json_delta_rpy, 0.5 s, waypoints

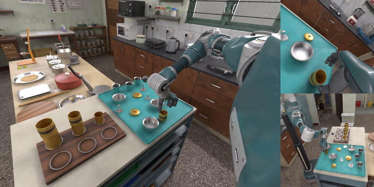R 304 -344 92, 0 0 -100, -42 -91 0, 62, tips 15 8 125, 24 85 125, 7 85 125, -10 40 66, -22 40 59. Base. Camera 207 234 559, 33 -76 -56, -90 -43 5

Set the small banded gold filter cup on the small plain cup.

{"arm": {"position": {"x": 0.2, "y": 2.3, "z": -32.7}, "rotation": {"roll": -0.1, "pitch": 0.1, "yaw": 0.2}, "grip": 0.58, "thumb": {"thumb_x": 0.0, "thumb_y": 2.8, "thumb_z": 0.0}, "index": {"index_x": -0.5, "index_y": -3.0, "index_z": 0.0}, "middle": {"middle_x": 0.0, "middle_y": -3.0, "middle_z": 0.0}, "ring": {"ring_x": -0.1, "ring_y": 0.0, "ring_z": -0.4}, "little": {"little_x": 0.2, "little_y": 0.0, "little_z": -0.4}}, "base": {"forward": 0.1, "left": 0.1, "turn_left": 0.0}}
